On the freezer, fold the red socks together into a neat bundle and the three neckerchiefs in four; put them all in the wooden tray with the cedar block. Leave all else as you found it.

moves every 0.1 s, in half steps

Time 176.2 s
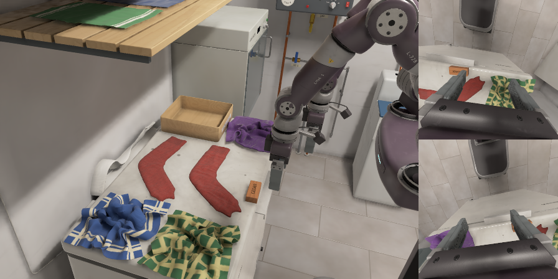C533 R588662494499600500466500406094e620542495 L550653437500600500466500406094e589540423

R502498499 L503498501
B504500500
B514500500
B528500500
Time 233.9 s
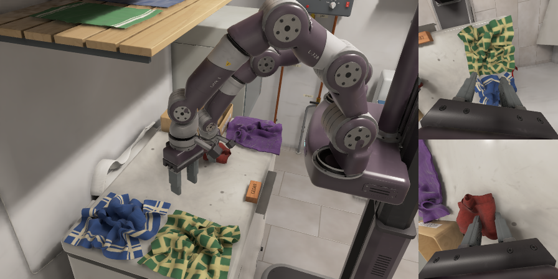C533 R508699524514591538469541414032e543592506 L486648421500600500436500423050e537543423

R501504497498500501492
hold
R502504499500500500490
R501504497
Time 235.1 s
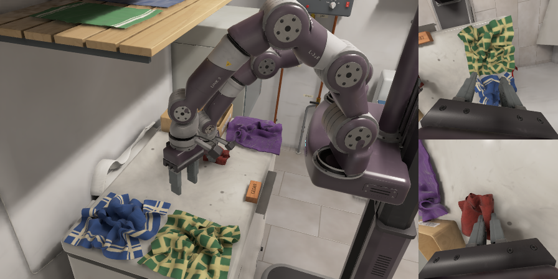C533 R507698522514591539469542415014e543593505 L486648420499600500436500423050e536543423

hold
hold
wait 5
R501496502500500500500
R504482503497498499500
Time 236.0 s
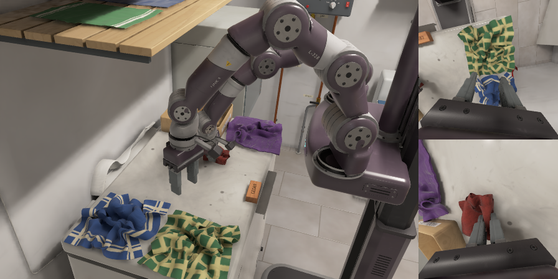C533 R507698522514591540469542415013e543593505 L486648421499600500436500423050e536543423

R505468504496494500500
R504454507496494500500
R505446509497494499500
R505448509500494500500
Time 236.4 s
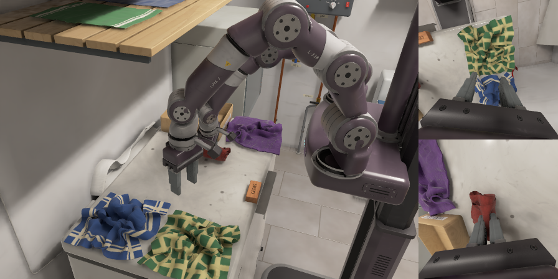C533 R507690523513592538472540412012e545583506 L485648421500600500436500423050e537543423

R505452509500492500500
R504456511500488500500
R502458515500484500500
R500460516500482500500
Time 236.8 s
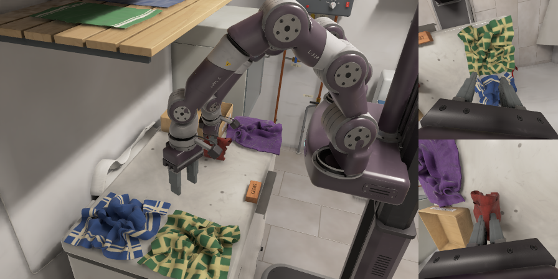C533 R507679525508592538481539410012e549574507 L486648420500600500436500423050e537543423

R500462516502480499500
R497462520502478499500
R496462523500478500500
R495462523500478500500
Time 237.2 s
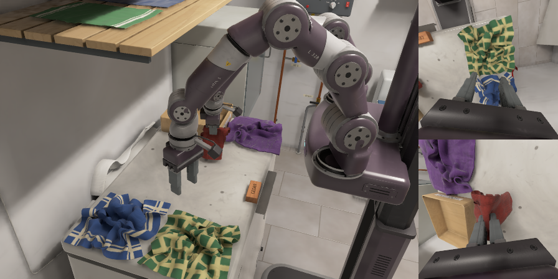C533 R506671529502592539495539408012e552567510 L486648420500600500436500423050e537543423

R493464524503476501500
R490466528503476501500
R491470530500478500500
R490474528500476500500
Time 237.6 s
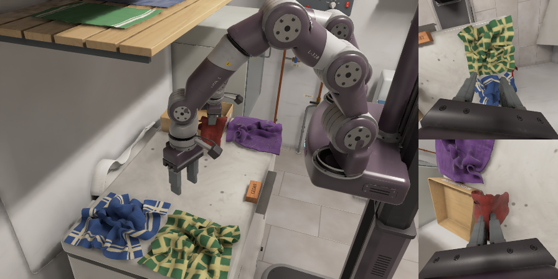C533 R504663535495592540511540409012e556561513 L486648421500600500436500423050e536543423

R491476530503476501500
R490482531501476502500
R490486531500474500500
R491492533500474500500
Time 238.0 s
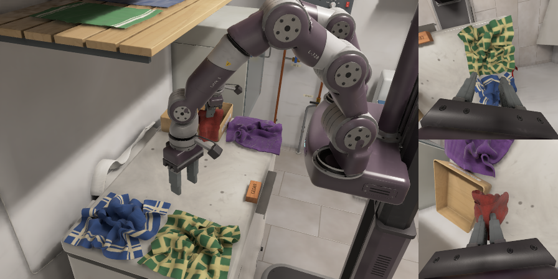C533 R501660542487591539528541413012e558558517 L486648421500600500436500423050e536543423

R489494534501476502500
R488496536501476502500
R489496538501476502500
R489496538501476502500
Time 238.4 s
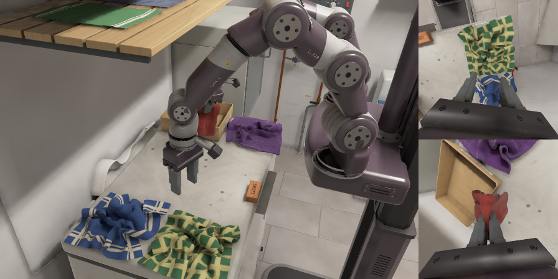C533 R498659550480591536544541420012e559557522 L486648421500600500436500423050e537543423

R487496539501474502500
R487498542502474504500
R487498543502476504500
R487496542501476502500
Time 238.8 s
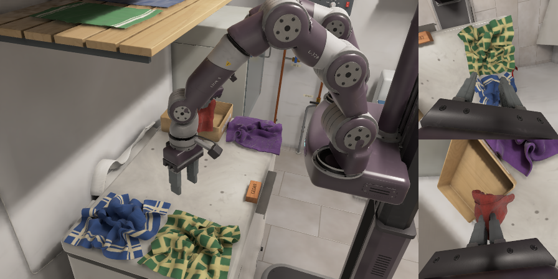C533 R495659559472590532557543430011e559557528 L486648421500600500436500423050e537543423

R485496543501476502500
R485498543501476502500
R484498541501478502500
R482498537501478502500
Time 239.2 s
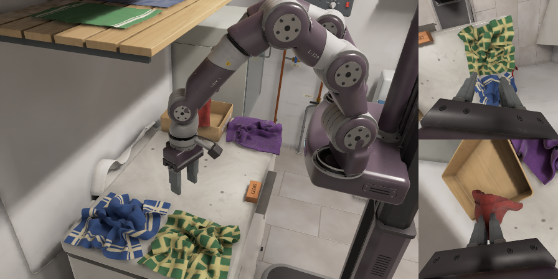C533 R491659569466590527568543441011e558558536 L486648421499600500436500423050e537543423

R481498536501476502500
R480498534503476501500
R479498532504478503500
R477498529501480502500
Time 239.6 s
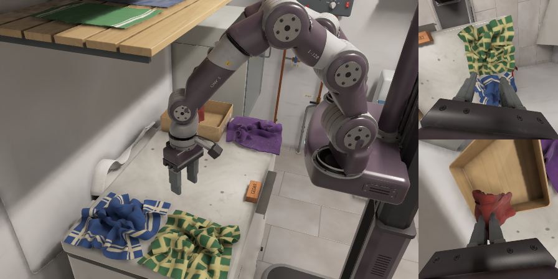C533 R486659576462590522577544454011e556561542 L486648421499600500436500423050e537543423

R477502529501482502500
R475512525501484502500
R474522523501486502500
R471532523501488502500
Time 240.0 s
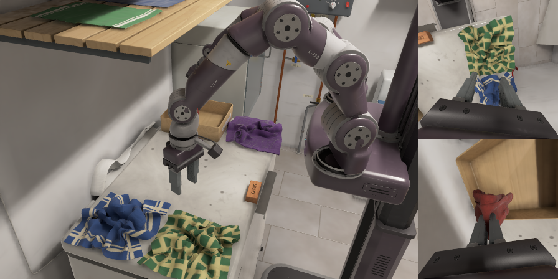C533 R480662582459590517582544463011e554568547 L486648421499600500436500423050e537543423

R470538524501488502500
R470538521501488502500
R474536519501490502500
R485520510
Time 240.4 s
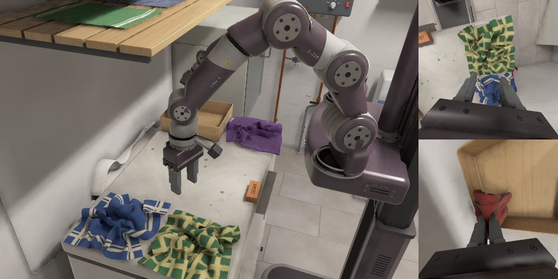C533 R473671587458590514584545469011e550581551 L486648421499600500436500423050e537543423

R496504502
hold
hold
hold
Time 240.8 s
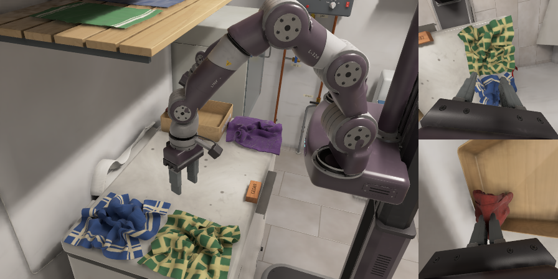C533 R473671587457589514584545470011e550583551 L486648421499600500436500423050e537543423

R502500499500498500500
hold
hold
hold
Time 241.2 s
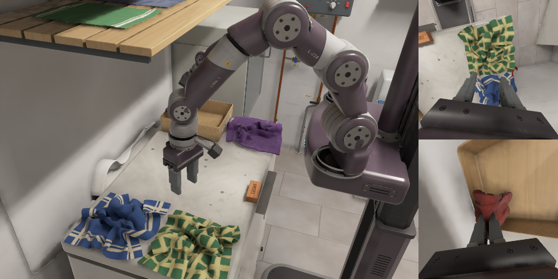C533 R473672587457589513584545470011e550583551 L486648421500600500436500423050e537543423

hold
hold
hold
hold
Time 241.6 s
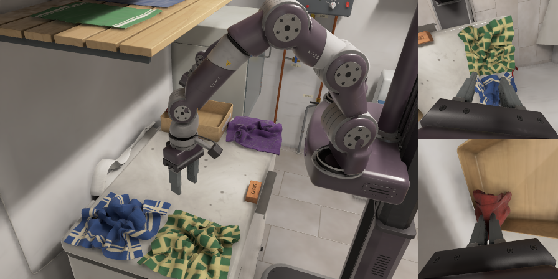C533 R473671587457589513584545470011e550583551 L486648421500600500436500423050e537543423

hold
hold
hold
hold
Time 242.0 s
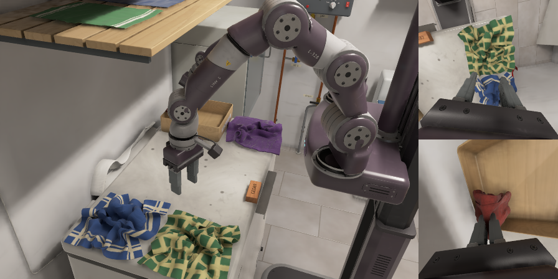C533 R473672587457589513584545470011e550583551 L486648421500600500436500423050e537543423

hold
hold
hold
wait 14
R493504504501500502500
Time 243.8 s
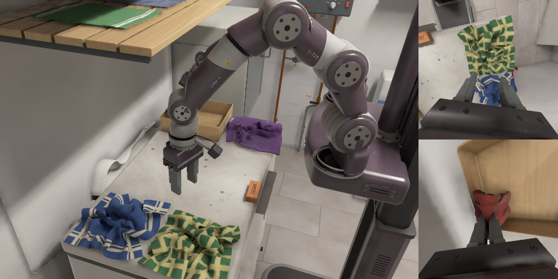C533 R473672587457589513584545470011e550583551 L486648421500600500436500423050e537543423

R483510507503498505500
R483514507506498506500
R489514506506500506500
R503516501503500505500
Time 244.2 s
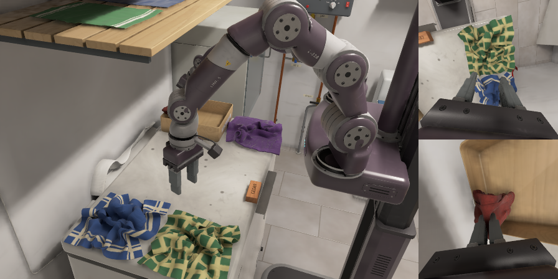C533 R469675589454587516583549472011e548588551 L486648421500600500436500423050e537543423

R514518497
R524520494
R527518492
R531518490501500497500
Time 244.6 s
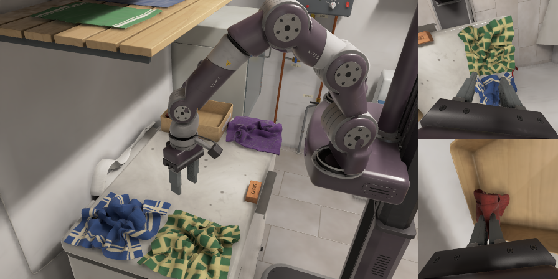C533 R473679588453587516582550472011e549587552 L486648421500600500436500423050e537543423

R531518490500500496500
R531516490497498495500
R531516490497498495500
R529516491500500496500
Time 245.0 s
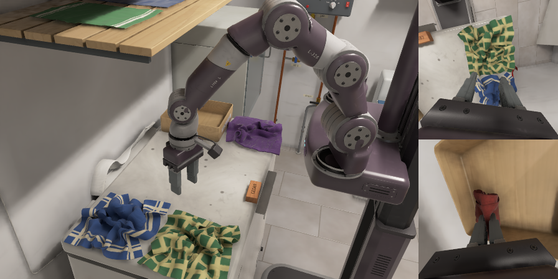C533 R479684586456589515584547472011e550586552 L486648421500600500436500423050e537543423

R527516492500500496500
R525518491
R523520492498500496500
R521520493
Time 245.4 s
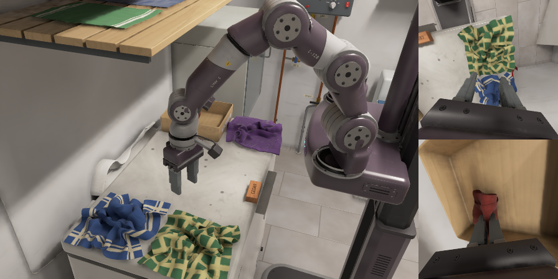C533 R484688584458590514585544471011e551586552 L486648421500600500436500423050e537543423

R521520493498500496500
R518516495
R516516496501498497500
R511510499
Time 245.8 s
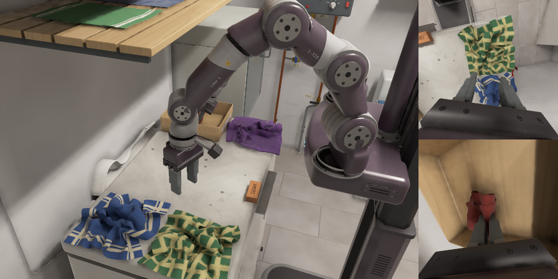C533 R488692583460591514586542471011e551588552 L486648421500600500436500423050e537543423

hold
R502498499
hold
hold
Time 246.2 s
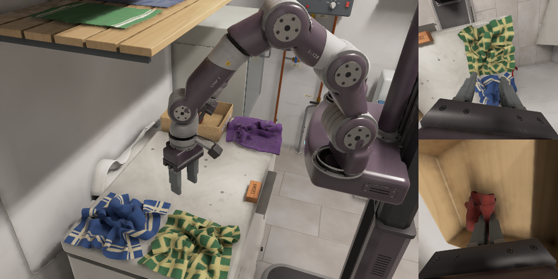C533 R488693583460591514586542471011e551588552 L486648421500600500436500423050e537543423

hold
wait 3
R494500501
R486500503500502500500
R482500505
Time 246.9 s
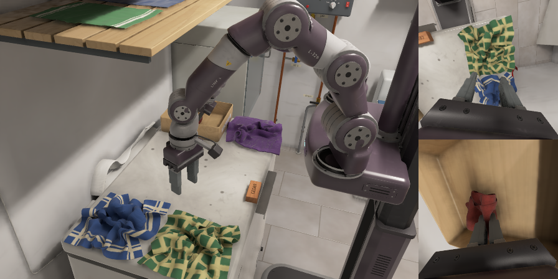C533 R485693583460591514586542470011e550589552 L486648421499600500436500423050e537543423

R478500505
R476500506498500501500
R476502506
R478502505
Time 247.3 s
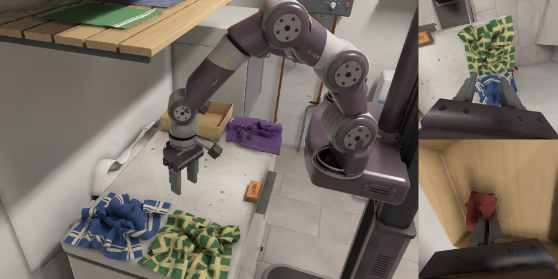C533 R480694585461591513586542470011e549594552 L486648421499600500436500423050e537543423

R478502505
R480502504
R484504504
R490502503
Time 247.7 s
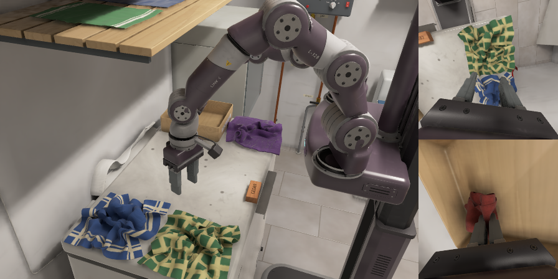C533 R476694586460591513586542470011e547599552 L486648421499600500436500423050e537543423

hold
hold
hold
R504500500502498499511
R504500500502498499523
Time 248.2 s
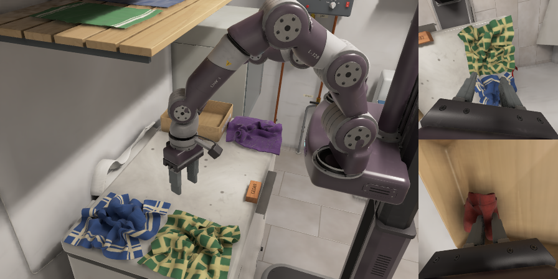C533 R476694586461591514586542471033e547599552 L486648421499600500436500423050e537543423

R504498500
R504494500501500502510
R506490499
R506488499
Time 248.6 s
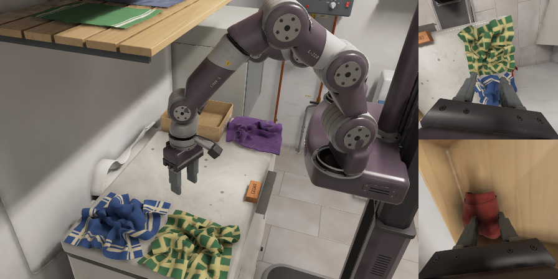C533 R476693586460590514586543471044e547598552 L486648421500600500436500423050e537543423

R510478497
R515466494
R521450493
R526436490499500498500
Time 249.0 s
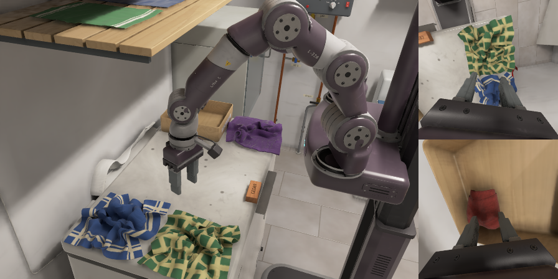C533 R479685585460590514586543471044e549589551 L486648421500600500436500423050e537543423

R531426485492500493500
R532428480487500489500
R520452487491500491500
hold
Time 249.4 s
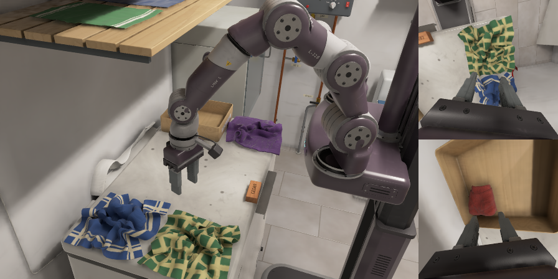C533 R484673582465593509588536468044e552576550 L486648421499600500436500423050e537543423

R503498501
hold
R504496495499500498526
R518488474496498497500
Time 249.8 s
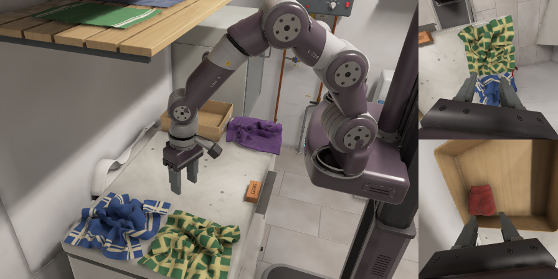C533 R485673581466594508588535468064e552576550 L486648421500600500436500423050e537543423

R531482453491498496500
R538478440487498493500
R539478435486498492500
R541480434486498492500
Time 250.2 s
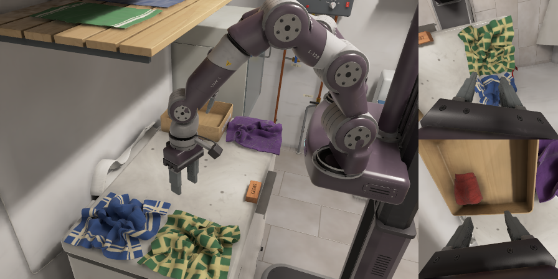C533 R493668568470595499590528467070e555567546 L486648421500600500436500423050e537543423

R544482430485496490500
R546486426484496491500
R549488423484496491500
R549492420484496491500
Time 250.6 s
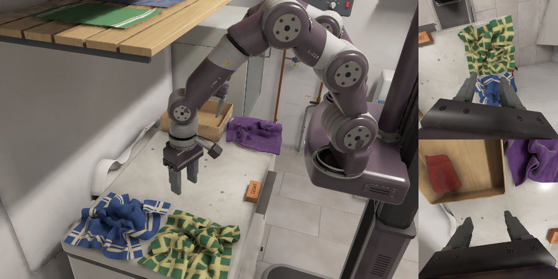C533 R502666552476596488592519467070e558559540 L486648421500600500436500423050e537543423

R550498417484496493500
R551502415485496494500
R553504414485496494500e503480473 Le498504501
R555508413485496494500
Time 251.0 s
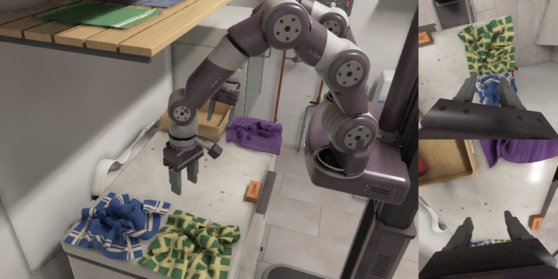C533 R513667533481596477594511468070e561554534 L486648421500600500436500423050e537543423

R554510415486496496500
R552512416486496496500
R552514416486496496500
R550516417486498496500
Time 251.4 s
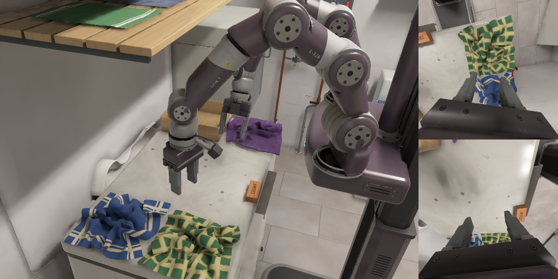C533 R524670514484593468595506469070e562553527 L486648421500600500436500423050e537543423

R550516422487498493500
R549516427488496495500
R546520431487496498500
R543526437490498499500
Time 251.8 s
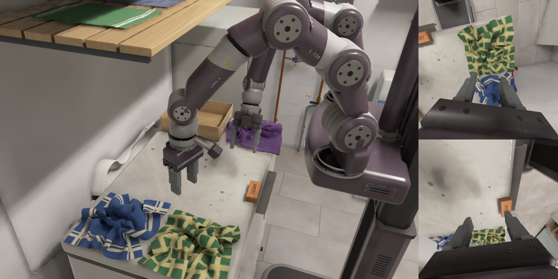C533 R533675498488591460596500471070e564556520 L486648421500600500436500423050e537543423

R541534443
R538540449496500500500
R537544455e521546472 Le500498500
R534546458496500502500e529550475 Le498498501
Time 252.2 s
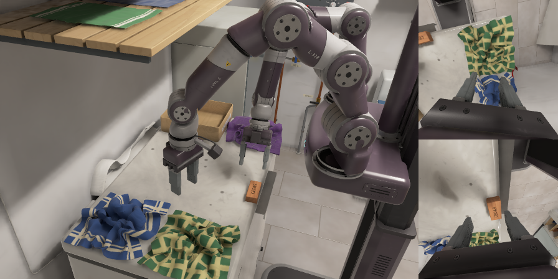C533 R541684487488590458596499471070e566564513 L486648421499600500436500423050e536543423

R530542463e529548477 Le498498501
R518524479e518530488 Le497498499
R506506494498500501500
R503500501
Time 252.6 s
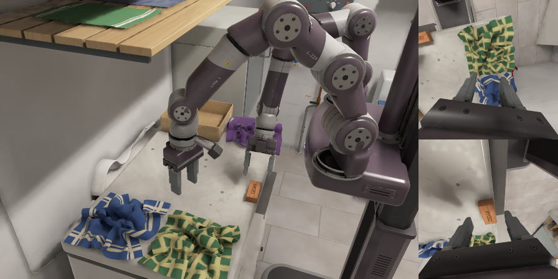C533 R544689483487589457596500471070e570570510 L486648421499600500436500423050e536543423

hold
R503500501500500500490
R503514496
R501528493e502530495 Le500498500
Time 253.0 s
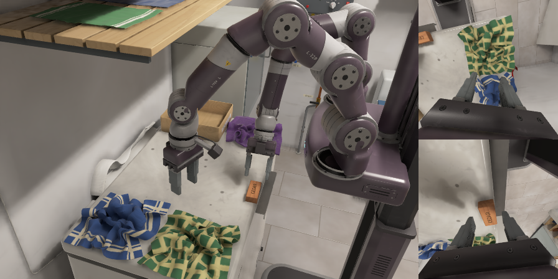C533 R544691483487589457596499471060e570572510 L486648421499600500436500423050e536543423

R500532491
R500532491
R500532491
R501530493
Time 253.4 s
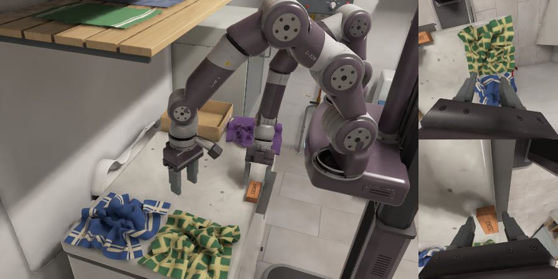C533 R543699480488589457596499471060e569579508 L486648421500600500436500423050e536543423

R502516495
hold
hold
R501498502498500501485
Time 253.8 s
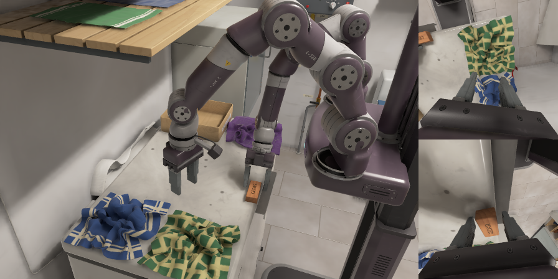C533 R543700480487589457596500471060e569582508 L486648421500600500436500423050e536543423

hold
hold
hold
R503498501501500502480
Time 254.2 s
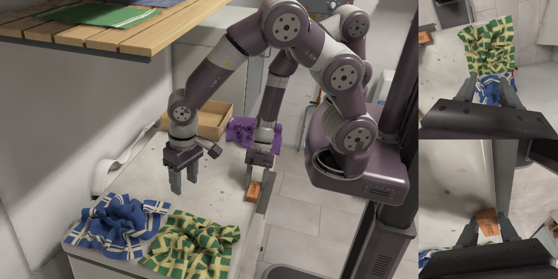C533 R543700480487589456596500471039e569582508 L486648421500600500436500423050e536543423

hold
hold
hold
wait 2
R501470506500504500500
